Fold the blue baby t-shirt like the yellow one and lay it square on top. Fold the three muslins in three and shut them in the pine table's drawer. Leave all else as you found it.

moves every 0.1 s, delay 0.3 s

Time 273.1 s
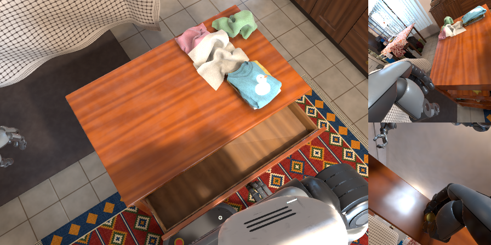C568 R561790295446526580485404521013t515533622i525561624m506563625r487557621e590716244 L388693304500600500462500407029t516476623i526431624m506430625r485430621e407642199

R504501493
R504501493
R504501493
R504501492
R504501492
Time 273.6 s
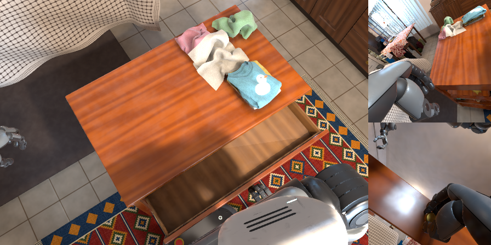C568 R563790292446526580485404521013t515533622i525561624m506563625r487557621e591716244 L388693304500600500462500407029t516476623i526431624m506430625r485430621e407642199

R504501493
R504501493
R504501492
R504501492
R504501493
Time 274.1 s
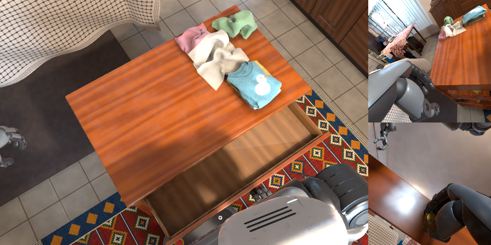C568 R564790290446526580485404521013t515533622i525561624m506563625r487557621e591716245 L388693304500600500462500407029t516476623i526431624m506430625r485430621e407642199

R504501493
R504501492
R504501492
R504501492
R504501493
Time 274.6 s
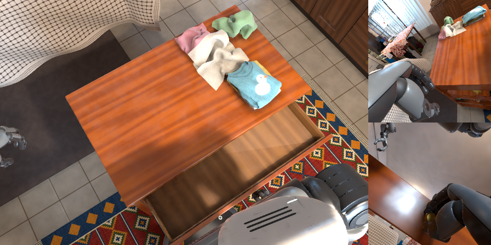C568 R566790287446526580485404521013t515533622i525561624m506563625r487557621e592716245 L388693304500600500462500407029t516476623i526431624m506430625r485430621e407642199

R503501493
R504501492
R504501492
R504501492
R504501492
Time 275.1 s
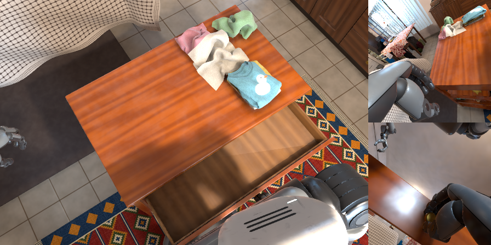C568 R568790285446526580485404521013t515533622i525561624m506563625r487557621e592716246 L388693304500600500462500407029t516476623i526431624m506430625r485430621e407642199

R504500492
R504500492
R504501493500500500500
hold
hold
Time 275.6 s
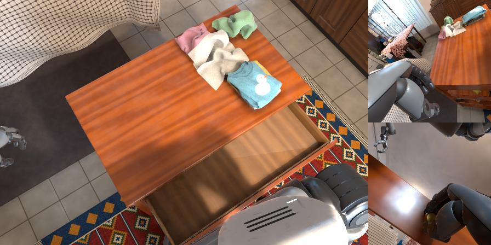C568 R569790282446527580484404521013t515533622i525561624m506563625r487557621e593716246 L388693304500600500462500407029t516476623i526431624m506430625r485430621e407642199

hold
R500501497e506498498
R500500498e507498499
Re504498497
R500501497
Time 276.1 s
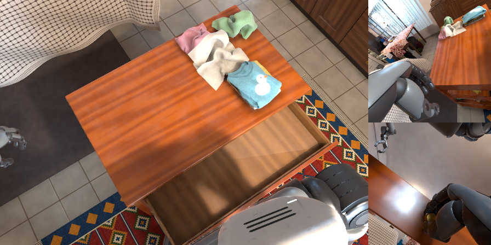C568 R570790281446527580484404522013t515533622i525561624m506563625r487557621e593716246 L388693304500600500462500407029t516476623i526431624m506430625r485430621e407642199

R500501497501499501500t505527489i499484494
Rt504520493i499488496m500493497e499498493
R501501497500499500500t501507498i500496499m500497499
Rt500499500i500501500m500501500
Rt500499500i500502500r500502500e497497491
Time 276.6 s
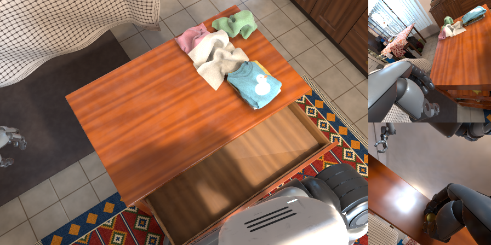C568 R570790281446527580484404522013t515533622i525560624m506563625r487557621e595716248 L388693304500600500462500407029t516476623i526431624m506430625r485430621e407642199

R501502498500500500500t501501500i500501500r500501500
R502502498499500500500t501501500i500501500r500501500
Rt500498500i500503500m500502500r500503500
Rt501494500i501507500m500505499r499509500
R502502498499499499500t501496500i500504500m500503499
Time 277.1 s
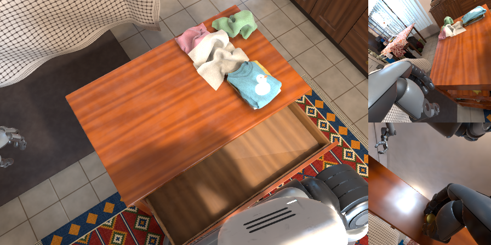C568 R570789280446527579484404522017t515530623i525562624m506565626r486558621e594715245 L388693304500600500462500407029t516476623i526431624m506430625r485430621e407642199

Rt501494501i501507500m500506499r499510500
R501503499t501498501i500503500m500502500r500505500
R502503500t501495501i500505500m500504500r499506500
R504502500500499499500t500498500i500502500m500501500r500503500
R509500501500496496500t500496500i500503500m500503500r500504500e503493487
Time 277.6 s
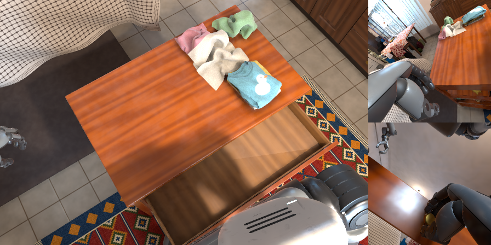C568 R571789280445529578483404524028t516525623i525569625m506570625r486568621e595714243 L388693304500600500462500407029t516476623i526431624m506430625r485430621e407642199

R517498503502494492500t500498500i500501500m500501500r500502500e509490485
R527497507503492490500t500497500i500503500m500503500r500503500
R532495510502491490500i500502500m500502500
R530492513501492491500
R526489513500493492500
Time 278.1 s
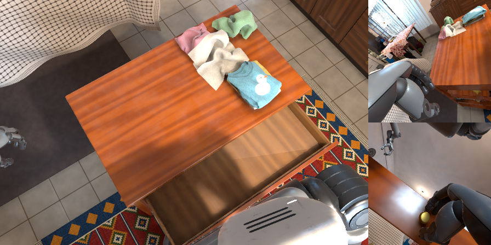C568 R575789280443532576476405522038t517520624i526574625m506574625r485574621e597713240 L388693304500600500462500407029t516476623i526431624m506430625r485430621e407642199

R524485513500493492500
R522482513500493493500
R522479513499494493500e520478486
R521477513499494493500e516478485
R520476512499493493500e509482485
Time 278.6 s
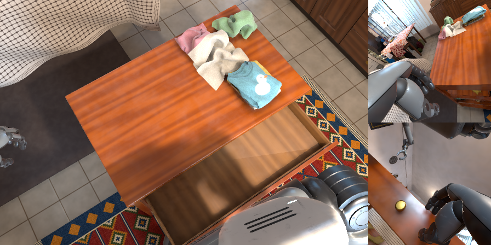C568 R590783287438541567457411515042t517518624i526576625m506576625r485576621e607705235 L388693304500600500462500407029t516476623i526431624m506430625r485430621e407642199

R518476511499493493500e505485486
R514477509499494493500e503486487
R511478508498494493500e504485488
R508480508496496494500e502487488
R504481510494498496500e498489488
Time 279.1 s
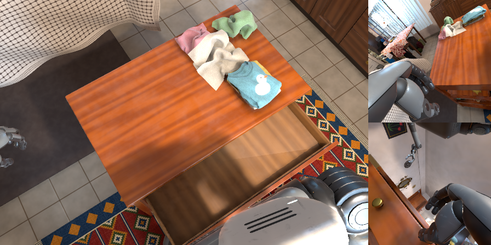C568 R601770293436551557443418510042t517518624i526576625m506576625r485576621e614696228 L388693304500600500462500407029t516476623i526431624m506430625r485430621e407643199

R499481514492500497500
R496482519492500497500
R492482523492500497500e504490495
R490482526492500497500e499497496
R489483528491500496500e502498500
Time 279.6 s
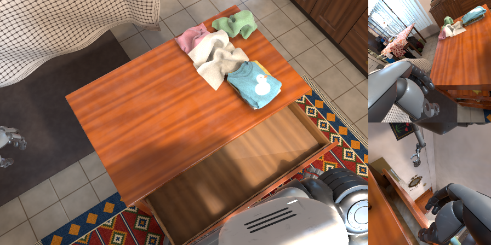C568 R604759298439563548435426514042t517518624i526576625m506576625r485576621e615689223 L388693304500600500462500407029t516476623i526431624m506430625r485430621e407642199

R487483529491500496500e502501503
R486484529492500497500e498507505
R486485529492500497500e496512507
R486486528492500496500e499511509
R485487526493501496500e498512510
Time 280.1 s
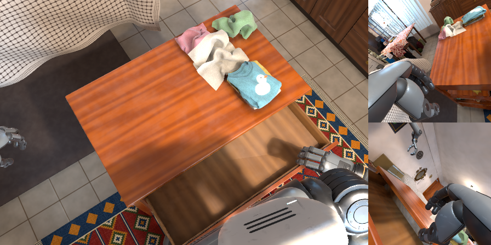C568 R599749312443574535430434526042t517518624i526576625m506576625r485576621e617687223 L388693304500600500462500407029t516476623i526431624m506430625r485430621e407642199

R486488524495502496500e499508508
R486489522497504496500e503502506
R484490521498504496500
R483490520498504496500
R482489519497504496500
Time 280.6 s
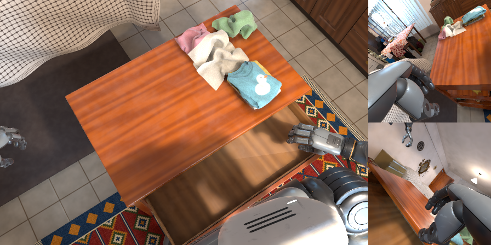C568 R591741327449582524426443535042t517518624i526576625m506576625r485576621e616694228 L388693304500600500462500407029t516476623i526431624m506430625r485430621e407642199

R481490519497504495500
R479490519498504495500
R478490518498504496500
R478491517498504496500
R477492517498504496500
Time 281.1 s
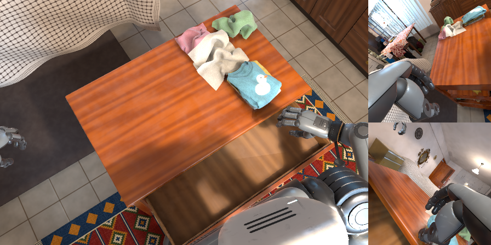C568 R582735338457588523424452544042t517518624i526576625m506576625r485576621e620694232 L388693304500600500462500407029t516476623i526431624m506430625r485430621e407642199

R476492517498504496500
R475492517498504495500
R474493517498504495500
R473493516498504496500e504509527
R473494515498504496500e501510528
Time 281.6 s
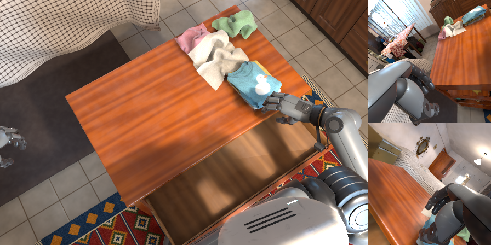C568 R570730348466592521424460551042t517518624i526576625m506576625r485576621e625695241 L388693304500600500462500407029t516476623i526431624m506430625r485430621e407642199

R474495514498504496500
R477497512499504497500
R481498510499503497500
R486499507499502498500
R491500504
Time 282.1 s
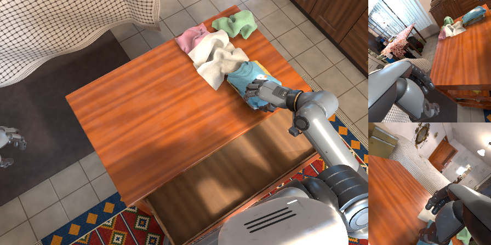C568 R556726357476595518425469559042t517518624i526576625m506576625r485576621e625701256 L388693304500600500462500407029t516476623i526431624m506430625r485430621e407642199

R496501502
R499500501500500500500
hold
hold
R498503502500501499500
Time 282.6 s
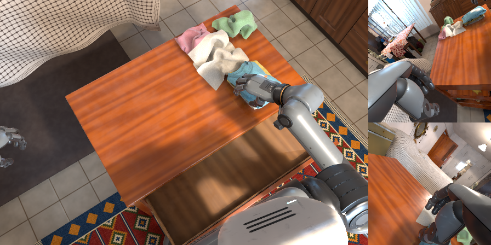C568 R549725360479596518426472561042t517518624i526576625m506576625r485576621e622705263 L388693304500600500462500407029t516476623i526431624m506430625r485430621e407642199

R495505505499503499500t500501500r500498500
R491507508498504498500i500499500m500498500
R488508512498506497500t500503500i500497500m500497500
R485511516497508497500t500504500i500498500m500499500r500498500
R484514518497510497500t501512498i500494499m500497499r500497500
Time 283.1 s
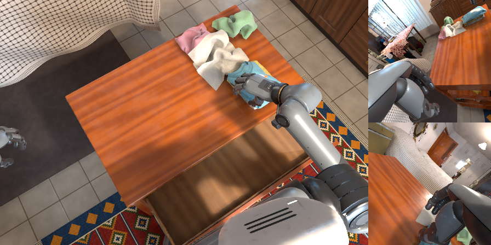C568 R548726361480596517427474563042t517518624i526576625m506576625r485576621e621707265 L388693304500600500462500407029t516476623i526431624m506430625r485430621e407642199

R483516520497510497500t500501500i500499500m500499500
R484517521496511497500t501508498i500495499m500496499r500497500
R485517521496512497500t500497501i500500501m500498501r500499500
R486518520497511497500t500502500i500499500m500499500r500498500
R486519520498511498500t500509498i500495499m500497499
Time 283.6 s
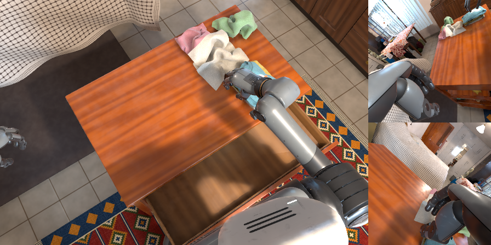C568 R540732370488598514436482575029t517526623i526571624m506573624r485572621e611714275 L388693304500600500462500407029t516476623i526431624m506430625r485430621e407642199

R487519520497512498500t500501500i500499500m500499500r500498500
R489519521497513498500t500503500i500497500m500498500
R489520522497514498500t500495502i500502501m500501501
R491521523498514499500t500495501i500501500m500499500
R493522523498514499500i500501500
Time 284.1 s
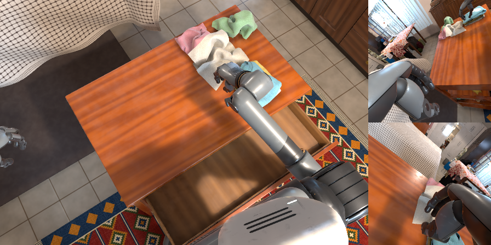C568 R533742381495600508454491588020t517532622i525567624m506569624r485569621e596719285 L388693304500600500462500407029t516476623i526431624m506430625r485430621e407642199

R496524518498511499500t500498500
R498524511499506500500
R501522505
R501519501
R501516500
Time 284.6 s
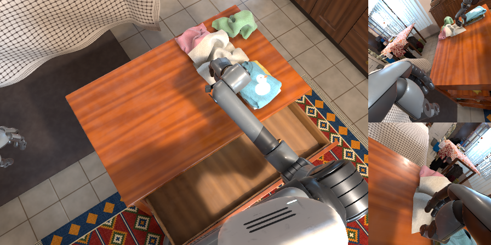C568 R528753393499600503477497597027t517525624i525568624m506568624r485569621e583720293 L388693304500600500462500407029t516476623i526431624m506430625r485430621e407642199

R501511500
R500506500
hold
hold
hold
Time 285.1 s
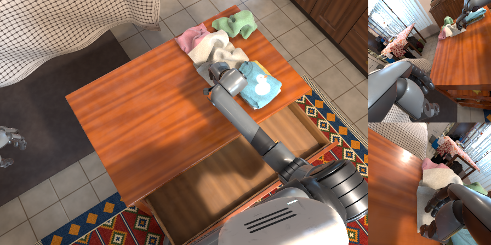C568 R528762394499600503479497598027t517525624i525568624m506568624r485569621e581720293 L388693304500600500462500407029t516476623i526431624m506430625r485430621e407642199

R500502500
R500504500
R500505500
R500505500
R500504500
R500504500
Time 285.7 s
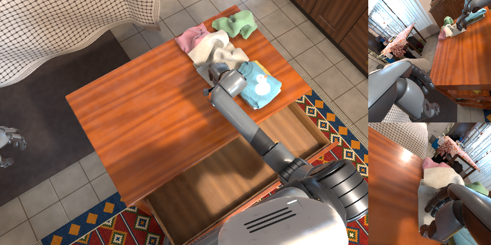C568 R528764394499600503479497598027t517525624i525568624m506568624r485569621e581720293 L388693304500600500462500407029t516476623i526431624m506430625r485430621e407642199

R501505500
R501505500
R501506500
hold
Rt500501500r500496500
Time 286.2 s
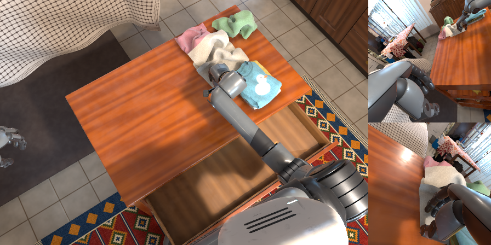C568 R528765394499600503479497598027t517526624i525568624m506568624r485569621e581720293 L388693304500600500462500407029t516476623i526431624m506430625r485430621e407642199

Rt500508498i500496499m500498499r500495500
Rt502519495i499490498m500495499
Rt503528490i499485496m500492498
R500505500t503523491i499487496m500492498r500498500
R500504500t498485505i501508503m500503502r500502500
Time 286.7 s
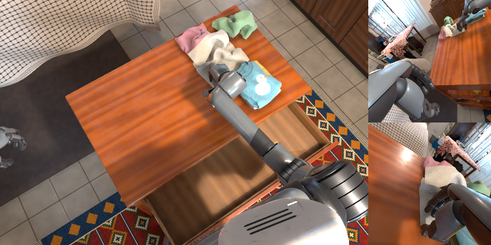C568 R528765394499600503479497598021t517529622i525566624m506567624r486565621e581720293 L388693304500600500462500407029t516476623i526431624m506430625r485430621e407642199

Rt498483506i501507502m500504502r500498500
R500505500t499484505i501508503r500501500
Rt500494502i500504501r500496500
Rt501504500i500498500m500498500r500496500
Rt502514496i499492498m500495499
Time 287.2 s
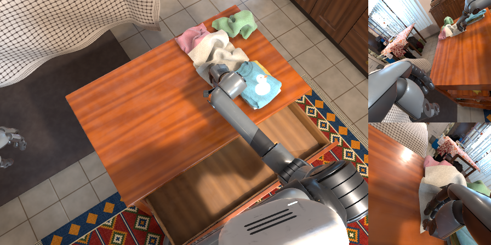C568 R528766394499600504479496598009t517537621i525561623m506563624r486563621e581720293 L388693303500600500462500407029t516476623i526431624m506430625r485430621e407642199

R501506499t503522491i499487496m500493498
Rt503522489i499487495m500493497r500498500
Rt502516492i499489496m500495498r500498500
Rt502512494i499490496m500497499r500498500
R500501500500500500500t500486506i500504502m500505503r500501500
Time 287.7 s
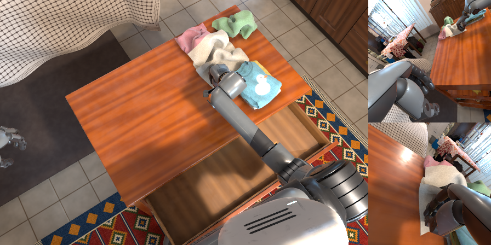C568 R528766394499600504479496598000t518548618i524557623m506558622r486559621e581720293 L388693304500600500462500407029t516476623i526431624m506430625r485430621e407642199

Rt501497502i500499500m500502501r500499500
R500502501t502509497i499493498m500498500r500498500
Rt503521490i499488495m500493497r500497500
Ri499489496m500494498
R500500500t500484504i500506502m500506502r499506500
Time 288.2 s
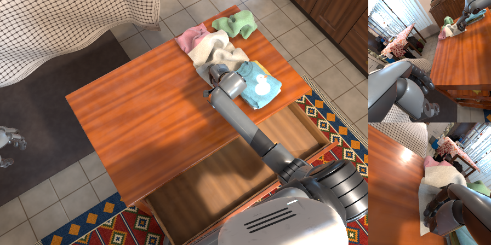C568 R528766394499600504479496598000t518544621i524557623m506559623r486558621e581720293 L388693304500600500462500407029t516476623i526431624m506430625r485430621e407642199

R501494501501500500500i501507502
R501489501
R501492501501501500500t500491501i500505500m500505500r500505500
R500498501i500501500m500503500r500502500
R500501501501500500500t500494500i500503500m500505500r500505500
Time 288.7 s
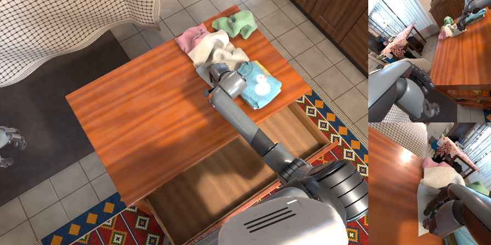C568 R528764395499600505479495598009t517536623i525562625m506561624r486561621e581720293 L388693304500600500462500407029t516476623i526431624m506430625r485430621e407642199

R500501501t500497500m500503500r500503500
Rt500495500i500505500m500505500r500505500
R500501501t500497500i500503500m500503500r500503500
Rt500494500i501505500m500505500r500505500
Rt500497500i500503500m500502500r500503500
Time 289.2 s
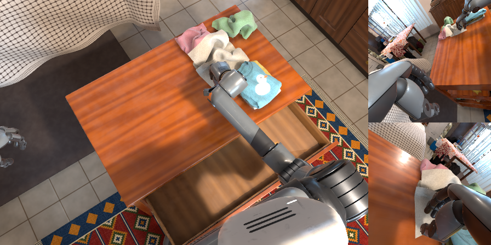C568 R528762395499600506479494598022t517528623i525566625m506567624r486567621e581720292 L388693304500600500462500407029t516476623i526431624m506430625r485430621e407642199

Rt500494500i501505500m500505500r500505500
R500501501501500500500t500497500i500503500m500503500r500503500
Rt500494500i501505500m500506500r500505500
hold
Rr500503500
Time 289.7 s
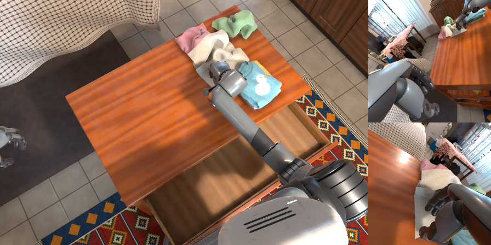C568 R528762396499600506479494598036t517521623i526573625m506573624r485573621e581720293 L388693304500600500462500407029t516476623i526431624m506430625r485430621e407642199

Ri500501500
hold
Rt500497500i500503500m500503500r500503500
hold
Rm500502500
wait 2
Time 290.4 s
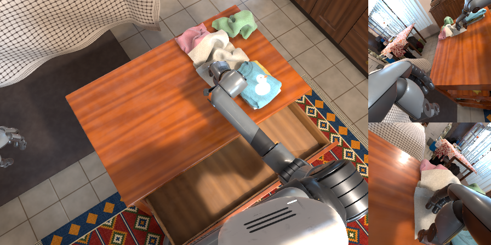C568 R528762396499600507479493598047t517515623i526578625m506579624r485579621e581720293 L388693304500600500462500407029t516476623i526431624m506430625r485430621e407642199

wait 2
R500503500
R500504500
R500505500
R500505500
R500505500
R500505500
R500505501
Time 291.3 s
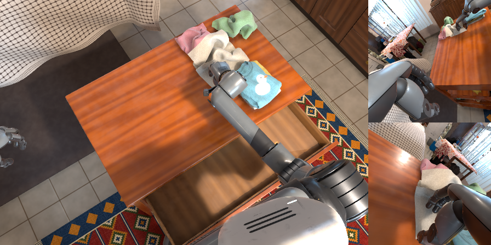C568 R528763396499600507479493598050t517514623i527580625m506580624r484580621e581720292 L388693304500600500462500407029t516476623i526431624m506430625r485430621e407642199

R500505501
R500506500
hold
hold
Rt501501501
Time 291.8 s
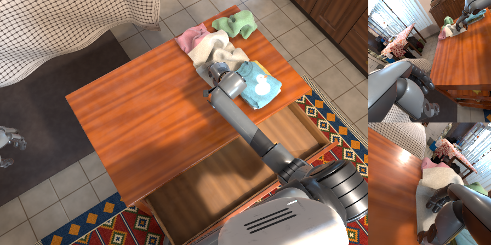C568 R528765396499600507479493598051t517513623i527580625m506580624r484580621e581720293 L388693304500600500462500407029t516476623i526431624m506430625r485430621e407642199

hold
hold
R501506500
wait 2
R500502502499500500500
R501501504498500500500
R501501505498500500500t501501500
R501500505498500500500
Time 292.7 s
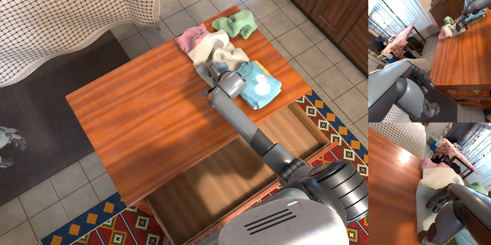C568 R528765396499600506479494598051t516513624i527580625m506580624r484580621e581720293 L388693304500600500462500407029t516476623i526431624m506430625r485430621e407642199

R500501505498500500500t500500499
R500503505497500499500
Rt499499500
hold
R500501500
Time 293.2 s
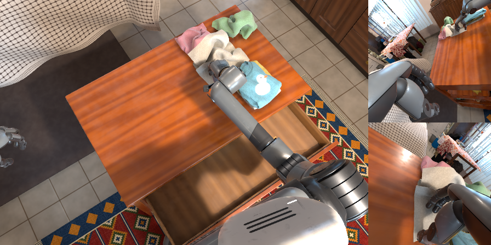C568 R528765398499600502479498598049t517514624i527580625m506580624r484580621e580719296 L388693304500600500462500407029t516476623i526431624m506430625r485430621e407642199

hold
hold
R500503500
R500505500
R500506500
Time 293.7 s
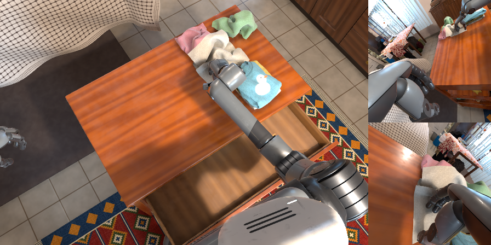C568 R528765399500600500479500598050t517513624i527580625m506580624r484580621e579719298 L388693304500600500462500407029t516476623i526431624m506430625r485430621e407642199

R500507500
Rt501501500
hold
Rt501502500i500501500
hold
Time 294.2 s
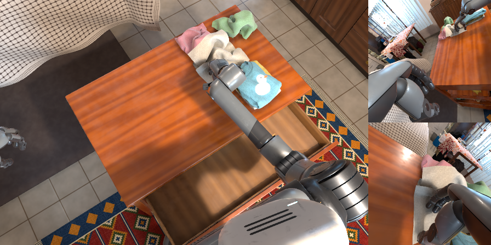C568 R528765399500600500479500598051t516512624i527579625m506580624r484580621e579718298 L388693303500600500462500407029t516476623i526431624m506430625r485430621e407642199

hold
hold
Rt502503500
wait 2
Ri500501500
hold
Rt501505500i500498500m500499500r500496500
Rt501515498i499492499m500496499r501494500
Rt502525496i499487498m500493499
Rt502525495i499486498m500493499r500496500
Ri499490499m500493500r500495500
Rt500503500i500495500m500495500r501493500
Rt498479504i501512502m500504502r500503500
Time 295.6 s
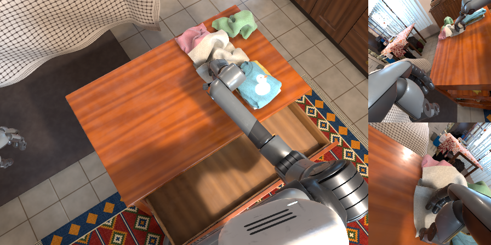C568 R528766399500600500479500598034t517525622i526573624m506576624r485575621e579719298 L388693303500600500462500407029t516476623i526431624m506430625r485430621e407642199

R500501500500500500500i501516502m500507502
Rt499484503i502517502m500508502
Rt500491502
Rt500493501i500499500m500502500r500501500
Ri500495500
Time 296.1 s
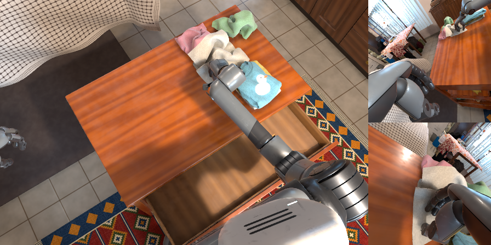C568 R528765399500600501479499598033t517525622i526573624m506574624r485574621e579719298 L388693303500600500462500407029t516476623i526431624m506430625r485430621e407642199

Rt500495500m500498500
Rm500498500
hold
hold
Rt500498500
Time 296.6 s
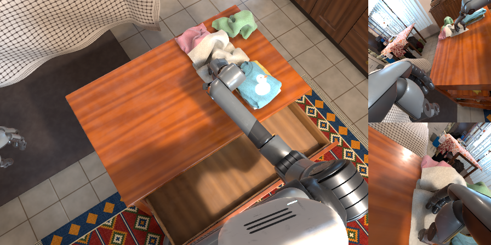C568 R528765400500600501479499598044t517516624i526577625m506577625r485576621e579719298 L388693304500600500462500407029t516476623i526431624m506430625r485430621e407642199

Rt500499500
R501502499t501498500i500501500m500501500r500501500
R501499498
R501497497i500502500m500502500r500502500
R500496497501501500500t499500500i500501500
R500498496t499500500i500502500m500502500r500502500
R500500495
R502502495t500499500i500502500m500502500r500502500
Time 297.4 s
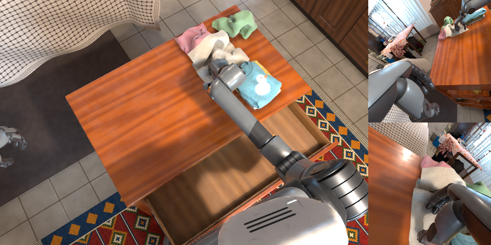C568 R528764399500600501479499598047t517514624i526577625m506577625r485577621e579719298 L388693304500600500462500407029t516476623i526431624m506430625r485430621e407642199

R502503494
R502503495
hold
R500501500
hold
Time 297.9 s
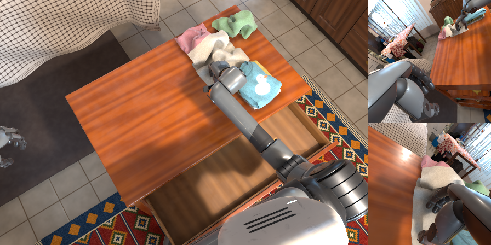C568 R529764396500600501480499598050t517514624i527580625m506580625r484580621e580720295 L388693304500600500462500407029t516476623i526431624m506430625r485430621e407642199

hold
R500502500
R500504500
R500505500
R500506500
R500506500
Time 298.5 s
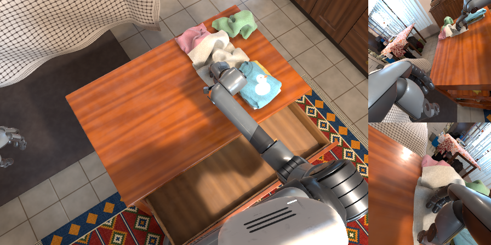C568 R529765396500600501480499598050t517513624i527580625m506580625r484580621e580720294 L388693304500600500462500407029t516476623i526431624m506430625r485430621e407642199

R500508500
Rt501501500
R501507500
hold
hold
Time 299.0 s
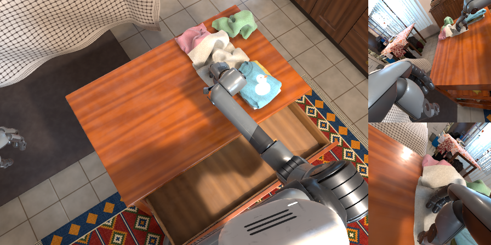C568 R529765396500600501480499598051t516512623i527580625m506580625r484580621e580720295 L388693303500600500462500407029t516476623i526431624m506430625r485430621e407642199

Rt502502501
hold
Rt502503500m500500499
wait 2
Rt501505500i500498500m500499500r500496500
Rt501514499i499492499m500496500r501494500
Rt502524496i499487498m500494499
Rt502525495i499487498m500493499r500496500
Ri499491498m500493499r500495500
R501506500t500503500i500496500m500494500r501493500
